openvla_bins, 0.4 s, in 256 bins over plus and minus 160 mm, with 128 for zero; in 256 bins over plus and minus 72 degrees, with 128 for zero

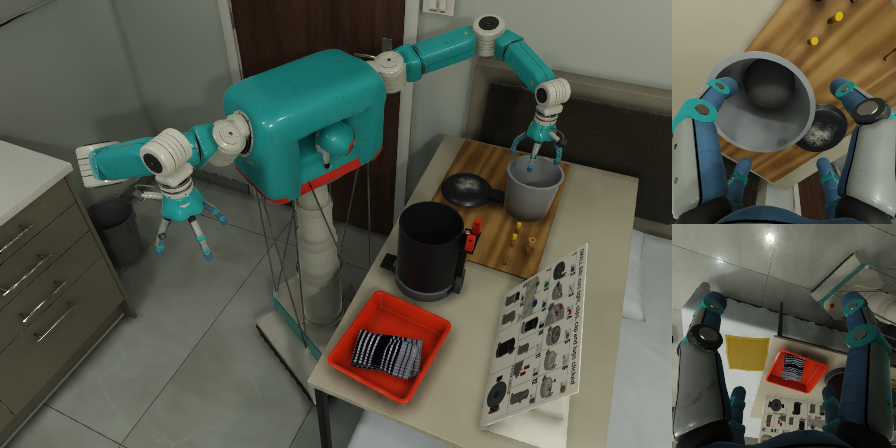R -299 24 1123, 3 72 70, 81 -43 40, 126, tips 0 -73 123, 72 0 123, 0 72 123, -72 0 123. L 593 -201 1609, 3 72 69, -44 63 -64, 110, tips 0 62 123, 62 0 123, 0 -62 123, -62 0 123. Base. Camera 1239, -3 -72 -70

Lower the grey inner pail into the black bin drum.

128 128 128 128 128 128 255 128 128 128 128 128 128 128 128 128 128 128 128 142 134 159 128 129 128 224 128 128 128 128 128 128 128 128 128 128 128 128 128 128 128
